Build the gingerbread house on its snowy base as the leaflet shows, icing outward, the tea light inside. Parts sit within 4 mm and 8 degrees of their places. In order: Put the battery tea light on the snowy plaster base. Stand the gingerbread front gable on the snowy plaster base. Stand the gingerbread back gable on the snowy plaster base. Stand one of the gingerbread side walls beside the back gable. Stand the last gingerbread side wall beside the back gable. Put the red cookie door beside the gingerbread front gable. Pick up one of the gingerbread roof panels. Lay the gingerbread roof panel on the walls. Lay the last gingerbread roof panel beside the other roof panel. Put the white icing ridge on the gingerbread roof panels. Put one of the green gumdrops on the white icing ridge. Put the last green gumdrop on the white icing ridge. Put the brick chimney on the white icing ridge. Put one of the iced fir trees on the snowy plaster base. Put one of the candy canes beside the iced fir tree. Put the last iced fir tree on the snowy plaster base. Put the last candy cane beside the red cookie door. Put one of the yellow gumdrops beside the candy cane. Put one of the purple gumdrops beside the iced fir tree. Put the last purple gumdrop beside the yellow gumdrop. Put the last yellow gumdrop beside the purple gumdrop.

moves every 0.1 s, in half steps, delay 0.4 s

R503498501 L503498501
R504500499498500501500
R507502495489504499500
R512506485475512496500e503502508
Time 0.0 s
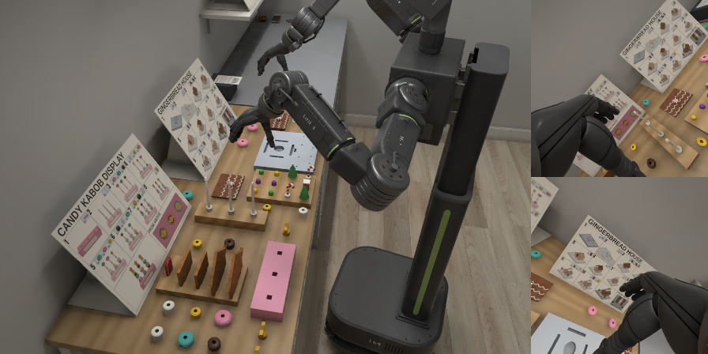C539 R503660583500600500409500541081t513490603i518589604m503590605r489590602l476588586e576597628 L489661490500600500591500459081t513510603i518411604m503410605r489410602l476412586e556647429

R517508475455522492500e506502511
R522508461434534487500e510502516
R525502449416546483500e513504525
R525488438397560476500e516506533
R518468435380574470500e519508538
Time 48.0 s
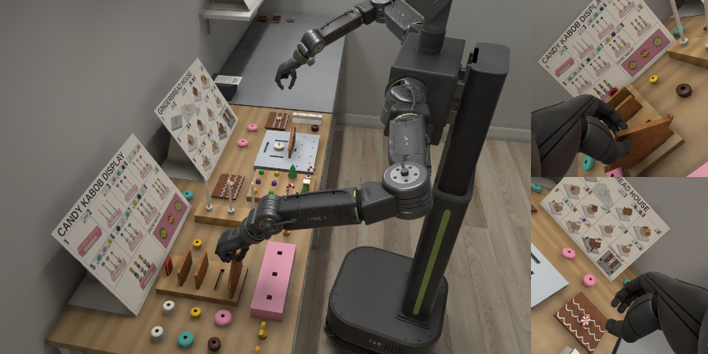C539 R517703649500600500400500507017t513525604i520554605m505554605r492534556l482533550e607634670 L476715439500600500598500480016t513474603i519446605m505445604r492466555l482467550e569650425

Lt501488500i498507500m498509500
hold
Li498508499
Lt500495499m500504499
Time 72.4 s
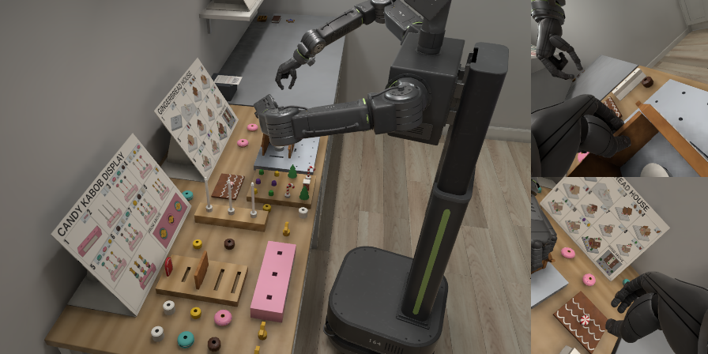C539 R517703649500600500400500507017t513525604i520554605m505554605r492534556l482533550e608634670 L510726605508599512472513405003t513466604i517451607m504452606r492466556l482467550e510662509

L501500497i499498500m500498500
Lt500502500i499497500m500498500
Lt500505500i500494499m500495499
Lt500506500i502496499m501495499
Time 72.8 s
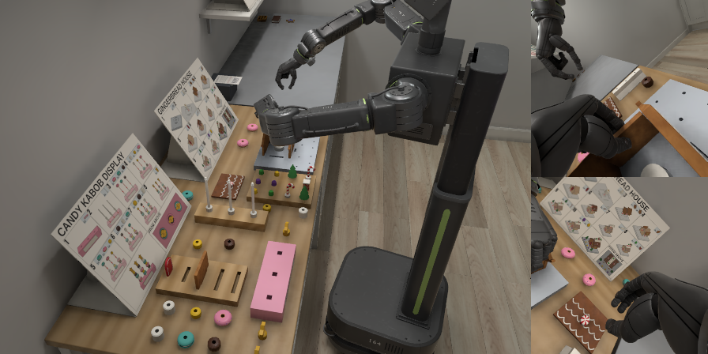C539 R517703649500600500400500507017t513525604i520554605m505554605r492534556l482533550e608634670 L511726605508599512472513405006t513469604i517450607m504451606r492466556l482467550e510662509

Lt500505500m501497499
Li502500499m501500500
R501488497500494500500 L501490497i502501499
R501468497500484500500 L501476496
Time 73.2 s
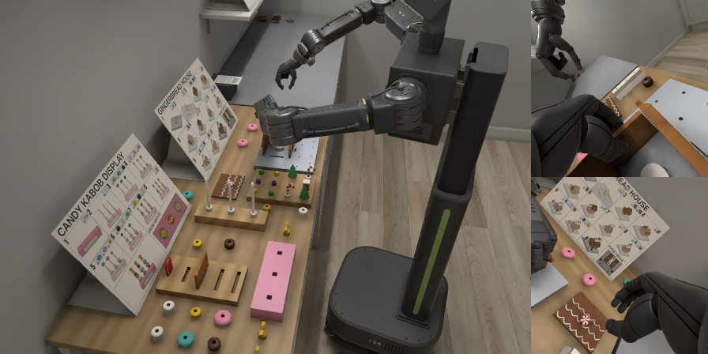C539 R517703649500600500400500507017t513525604i520554605m505554605r492534556l482533550e608634670 L510727605508599511472513405013t513472604i517445606m504447606r492466556l482467550e510663509

R501450497500476500500 L503452490500496500500e492458488
R501442497500472500500 L510428486498488501500e488432483
R501450497500476500500 L528402482496476501500e486390479
L549384477494462502500
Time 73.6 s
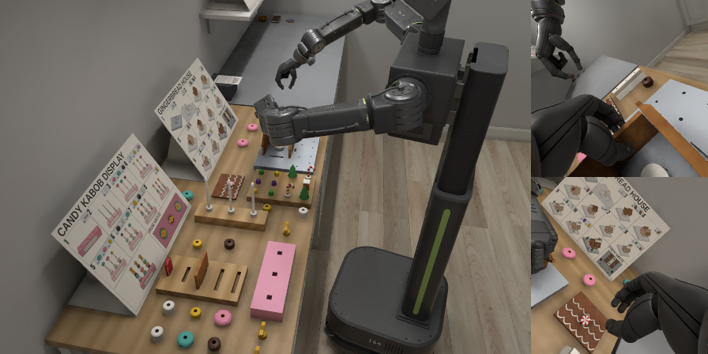C539 R517702649500600500400500505017t513525604i520554605m505554605r492534556l482533550e608634670 L510726605508599511472513405018t513475604i520445605m505446605r492466556l482467550e510662509

L559388475494458500500
R503496497 L558408478494460500500
L543440485496472499500
R501498497 L525470492497484499500
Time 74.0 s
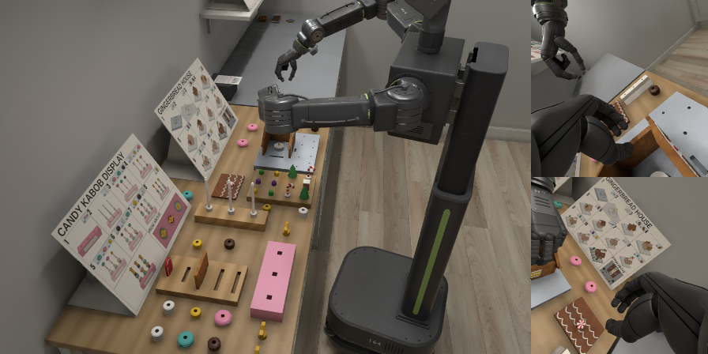C539 R517694649500600500400500490017t513525604i520554605m505554605r492534556l482533550e610631670 L513713603507599511481512403017t513475604i520445605m505446605r492466556l482467550e508652507

L511490494
hold
hold
hold
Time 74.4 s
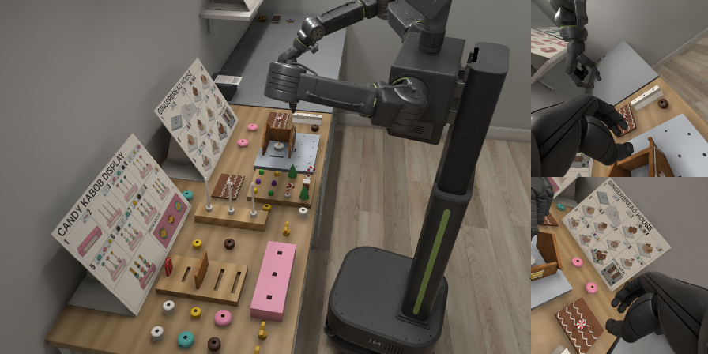C539 R517693649500600500401500489017t513525604i520554605m505554605r492534556l482533550e610631670 L521699600503600509502509400017t513475604i520445605m505446605r492466556l482467550e509628505

hold
hold
R501498496
L504498499
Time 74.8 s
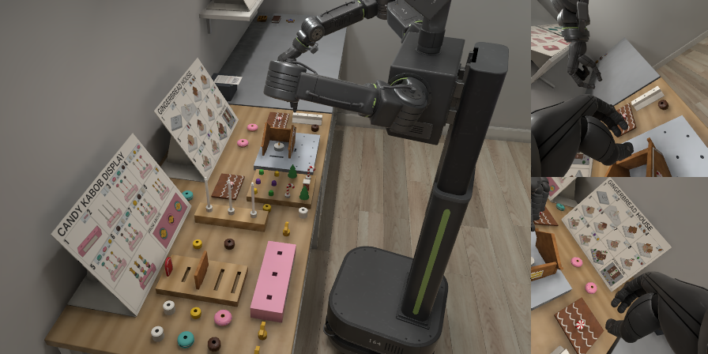C539 R517693649500600500401500489017t513525604i520554605m505554605r492534556l482533550e610631670 L522698600504600509503509400017t513475604i520445605m505446605r492466556l482467550e509627505

hold
hold
hold
L501500497
hold
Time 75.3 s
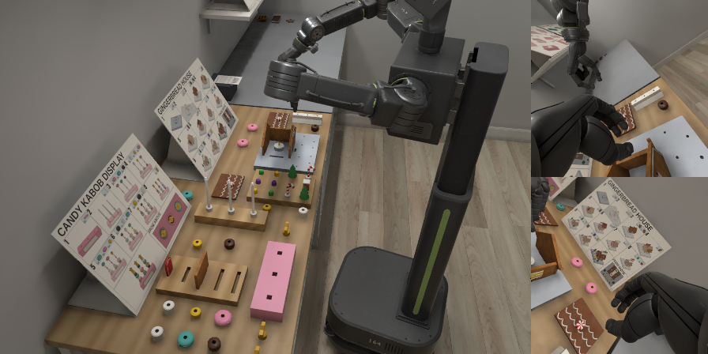C539 R517693649500600500401500489017t513525604i520554605m505554605r492534556l482533550e610631670 L522698600504600509503509400017t513475604i520445605m505446605r492466556l482467550e509627505

B500504506
B499512517
B498521531
B498529543
B497536554
L500498494500500500500 B496542563
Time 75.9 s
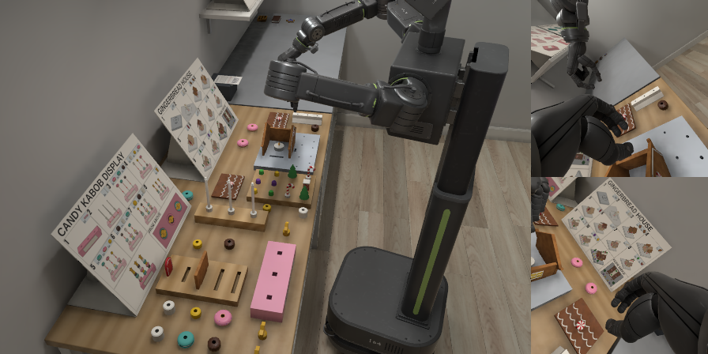C539 R516693648500600499401500489017t513525604i520554605m505554605r492534556l482533550e609631670 L522698599504600509504508400017t513475604i520445605m505446605r492466556l482467550e509627504

B495546570
L506498498 B494550576
B493552579
R503498497 B493553580
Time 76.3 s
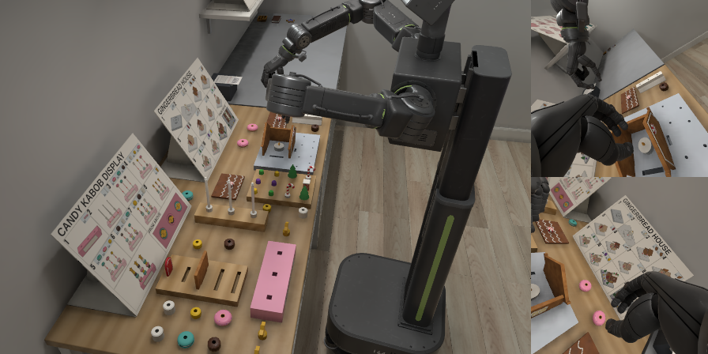C539 R501693624500600499403500477017t513525604i520554605m505554605r492534556l482533550e591631657 L512698576503600509515509402017t513475604i520445605m505446605r492466556l482467550e511627480

B494552579
B495550576
B495547571
B495542563
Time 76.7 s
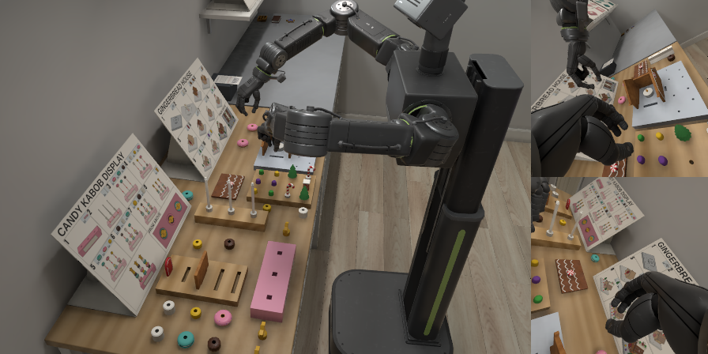C539 R480693577500600499410500457017t513525604i520554605m505554605r492534556l482533550e562631628 L501698533501600509536508407017t513475604i520445605m505446605r492466556l482467550e521627439

B496536554
B498528543
B499520531
B499512518
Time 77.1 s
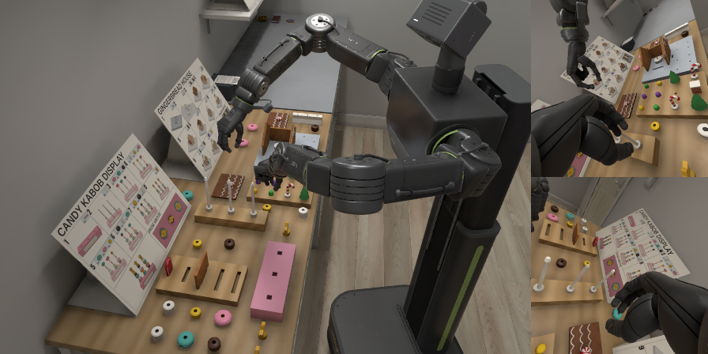C539 R470693525501600500421500438017t513525604i520554605m505554605r492534556l482533550e539631593 L501698486499600510555508417017t513475604i520445605m505446605r492466556l482467550e540627399

hold
hold
hold
hold
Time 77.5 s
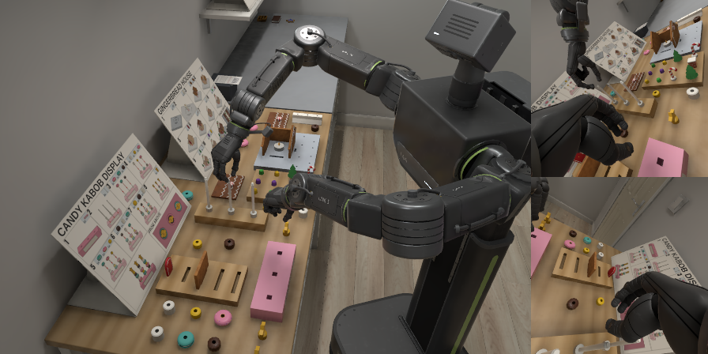C539 R471693492500600500430500429017t513525604i520554605m505554605r492534556l482533550e529631569 L506698458498599510566509425017t513475604i520445605m505446605r492466556l482467550e556627378

hold
hold
hold
hold
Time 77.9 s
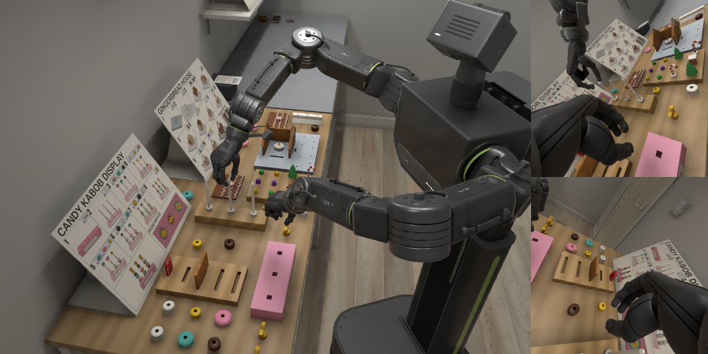C539 R470693491500600500431500428017t513525604i520554605m505554605r492534556l482533550e528631567 L506698457498600509566508426017t513475604i520445605m505446605r492466556l482467550e558627376

R496504482500510500500 L500500481500492500500
R488512460500524500500 L497502454497484499500
R478524425500544500500 L490506417497470499500
R469534397500560500500 L486510386497458497500
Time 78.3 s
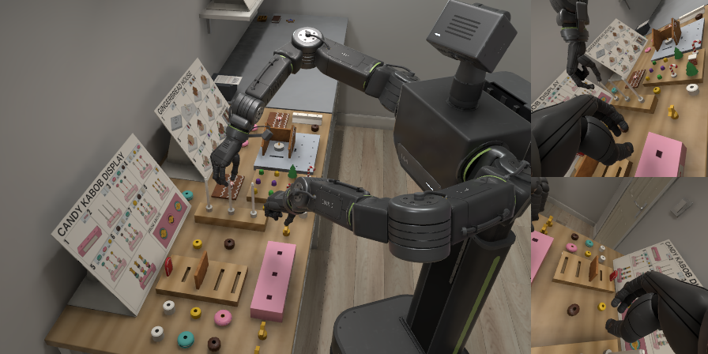C539 R470693490500600500431500428017t513525604i520554605m505554605r492534556l482533550e528631567 L506698456498600509566508426017t513475604i520445605m505446605r492466556l482467550e558627376

R462542378501572502500 L483512364497450497500e553510444
R459548368501578502500 L481512354494446496500e556506447
R456552365501580502500 L481510352492444496500e555506451
R456556367501580502500 L481510352492444496500e553508456
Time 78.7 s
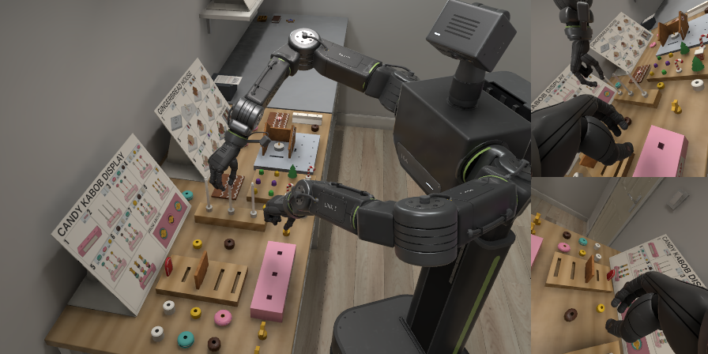C539 R468695485501600500423501437017t513525604i520554605m505554605r492534556l482533550e524630561 L505699450498600508572507431017t513475604i520445605m505446605r492466556l482467550e560627372

R461562376501576504500 L483510358494446496500e543510466
R468566390501568504500 L483510366494450496500e537510472
R480564424499548504500 L486508393495458498500e527510480
R492556458499526503500 L490506423496468499500e517508488
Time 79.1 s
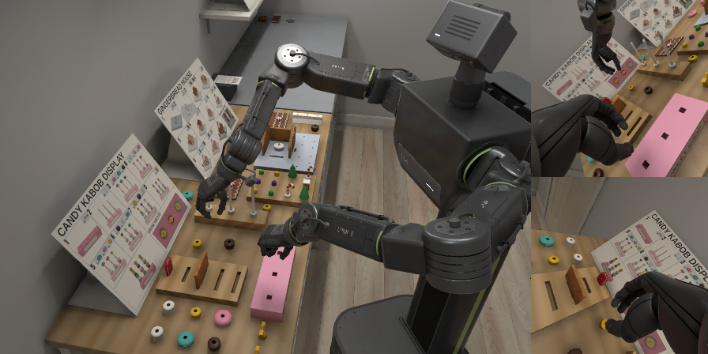C539 R461703464502600500403502475017t513525604i520554605m505554605r492534556l482533550e514633535 L501701426498600505590504456017t513475604i520445605m505446605r492466556l482467550e570629362

R500536487 L495502460
L499498485497492499500
hold
L501498502
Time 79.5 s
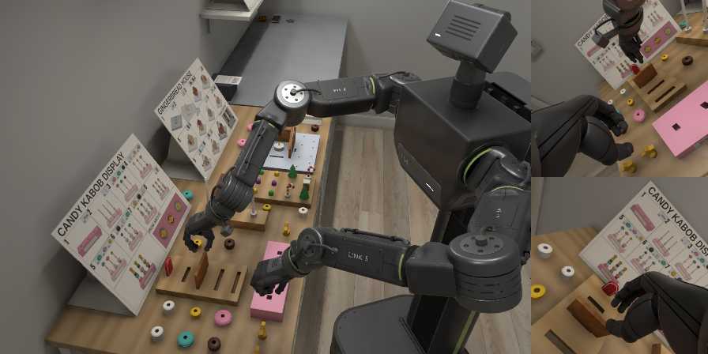C539 R454714445501600501401501515017t513525604i520554605m505554605r492534556l482533550e514645504 L498703403499600502599501485017t513475604i520445605m505446605r492466556l482467550e577631356

hold
R501500502t500498501i500502501m500501500
R501508504501502502500
R500518506499502504500i500501500m500501500
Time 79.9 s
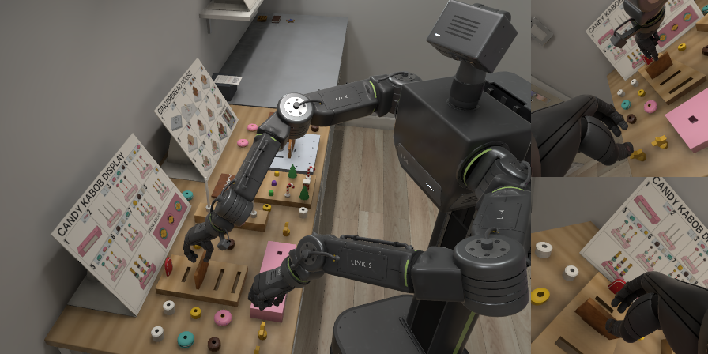C539 R454719443501600500402501520017t513525604i520554605m505554605r492534556l482533550e515649500 L497703397500600501600500493017t513475604i520445605m505446605r492466556l482467550e579631356

R502526506
R501528504
R503528503
R501524504
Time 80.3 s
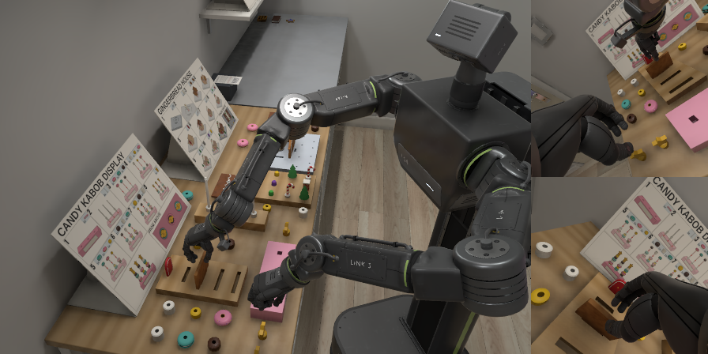C539 R453719443500600500402500520019t513523605i520556606m505555606r492534556l482533550e515649499 L497703397500600501600500493017t513475604i520445605m505446605r492466556l482467550e579631356

hold
hold
hold
hold
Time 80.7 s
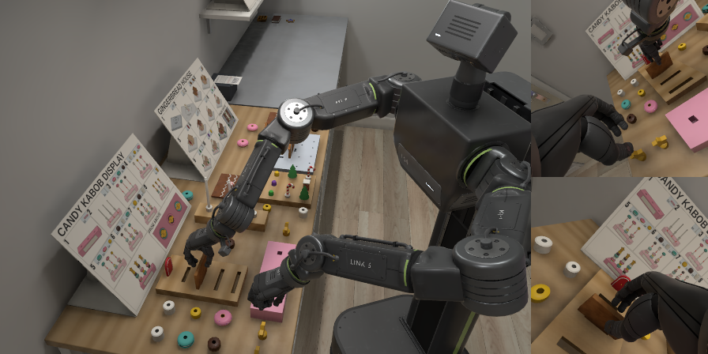C539 R453724443499600500402499520020t513523605i520556605m505556606r492534556l482533550e516652499 L497703397500600501600500493017t513475604i520445605m505446605r492466556l482467550e579631356

hold
hold
R501498504
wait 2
R501498504t501512499i498493500m498491500
hold
Ri498492500
Rt500505499
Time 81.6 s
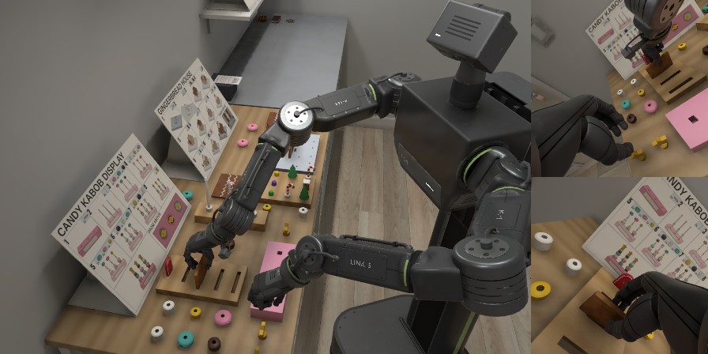C539 R453726444499600500402499520020t513523605i520556605m505556606r492534556l482533550e516653498 L497703397500600501600500493017t513475604i520445605m505446605r492466556l482467550e579631356

Rt500507499i500495500m500495498
Rt500510498i500493499m500494497
Rt500513496i500492498m500493496
Rt500515494i499492497m501492495
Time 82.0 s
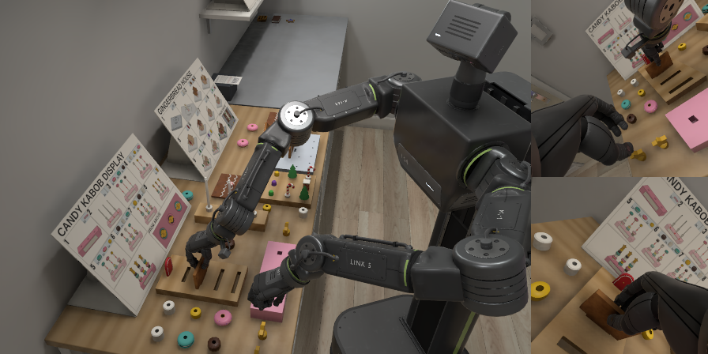C539 R453726444499600500402499520005t514531605i518549606m503549606r492534556l482533550e516653498 L497703397500600501600500493017t513475604i520445605m505446605r492466556l482467550e579631356

Rt500516493m501491495
Rt500516492
hold
hold
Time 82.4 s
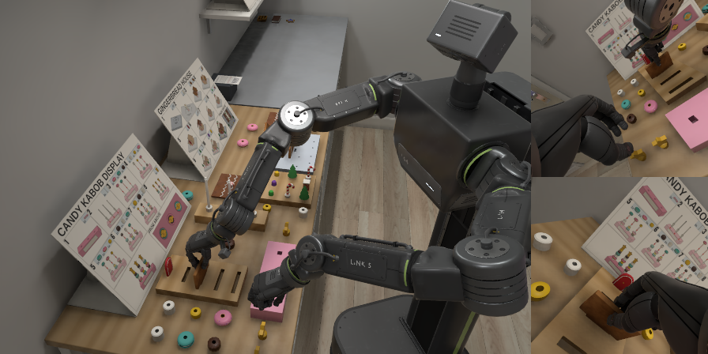C539 R453726444499600500402499520003t513532605i518548606m503547605r492534556l482533550e516653498 L497703397500600501600500493017t513475604i520445605m505446605r492466556l482467550e579631356

hold
R503486503
R503472503
R503456503
R503446503500498500500e495466510
R505426509e491450518
R508410518500496500500e490436533
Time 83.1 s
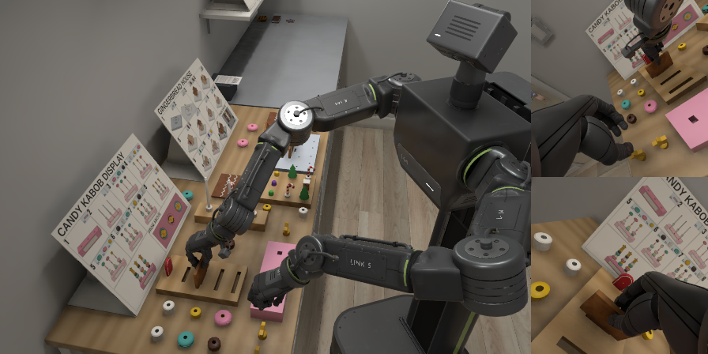C539 R453725444499600500402499520003t513532604i517547606m503547605r492534556l482533550e516653498 L497703397500600501600500493017t513475604i520445605m505446605r492466556l482467550e579631356

R515388537500492500500
R523378560500488500500
R533380588500484500500
R542394610500480500500e507420642
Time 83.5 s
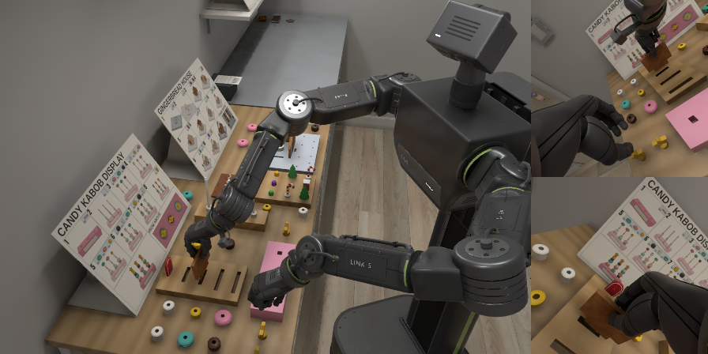C539 R453716444498600500402498520003t513532604i517548606m503547605r492534556l482533550e515647501 L497703397500600501600500493017t513475604i520445605m505446605r492466556l482467550e579631356

R548416627500476500500e520434656
R554434638499474498500e533452662
R556454644501474497500e547474666
R557468647501474497500e560492668
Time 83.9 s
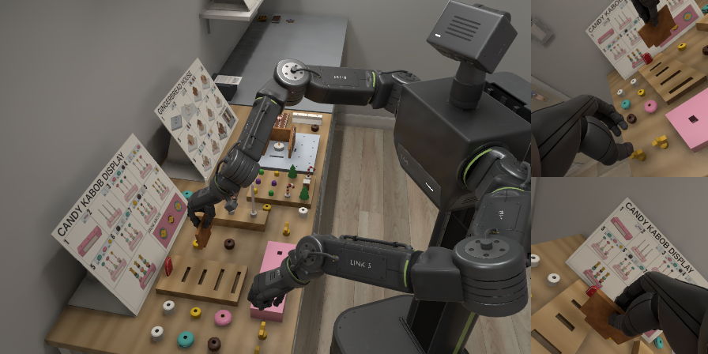C539 R457696454498600500401498512003t513532604i517548606m503547605r492534556l482533550e513633516 L497703397500600501600500493017t513475604i520445605m505446605r492466556l482467550e579631356

R558480649502472499500e573512663
R559488651500472500500e589528660
R559498651500472500500e603544653
R559504651500472500500
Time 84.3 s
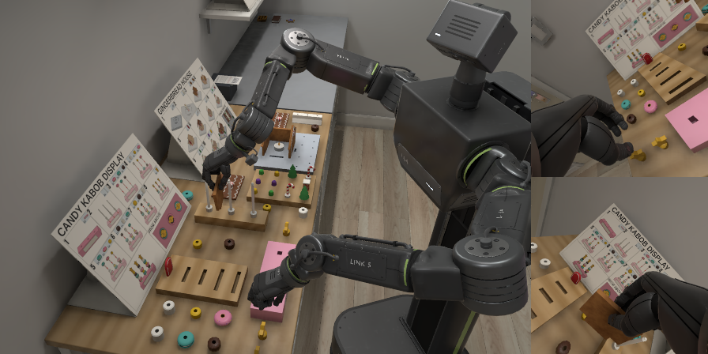C539 R466685477497600499400497497003t513532604i517548606m503547605r492534556l482533550e518623543 L497703397500600501600500493017t513475604i520445605m505446605r492466556l482467550e579631356

R558512649500472500500
R558516649502472499500
R558522649502472499500
R558526649502472499500
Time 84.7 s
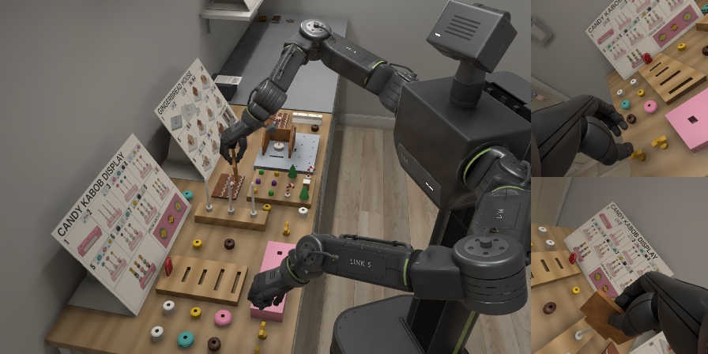C539 R476683503497600499402496481003t513532604i517548606m503547605r492534556l482533550e533626572 L497703397500600501600500493017t513475604i520445605m505446605r492466556l482467550e579631356

R557530647500474500500
R557534647500474500500
R557540646500474500500
R554546644502472499500
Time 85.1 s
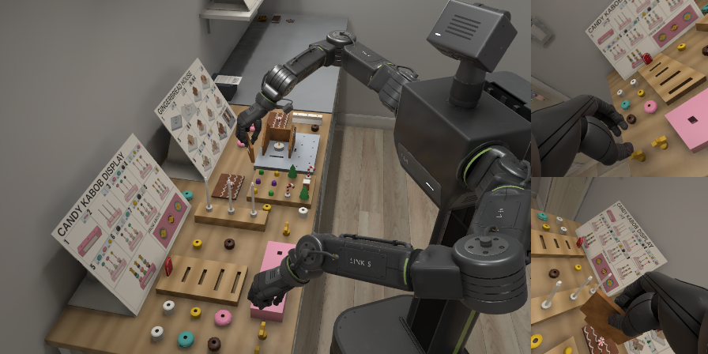C539 R485686528496600498406496465003t513532604i517548606m503547605r492534556l482533550e557641592 L497703397500600501600500493017t513475604i520445605m505446605r492466556l482467550e578631356

R553552642502474499500e589548495
R552560639503474501500e573542490
R548572621501478502500e556536489
R540580598500482500500e535526490
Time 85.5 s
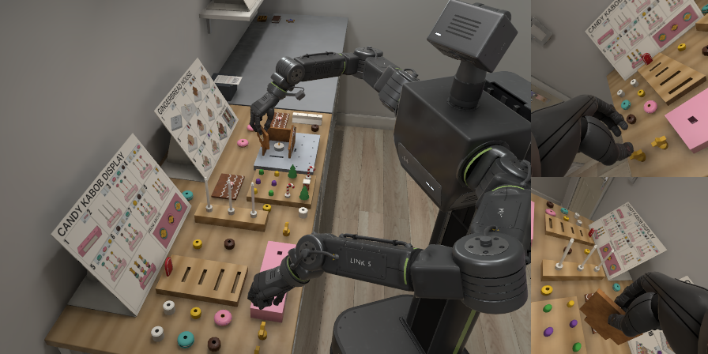C539 R495692553496600497413495451003t513532604i517548606m503547605r492534556l482533550e581657597 L497703397500600501600500493017t513475604i520445605m505446605r492466556l482467550e578631356

R525582561502490499500e516522492
R512576530
R505566509
R503552501
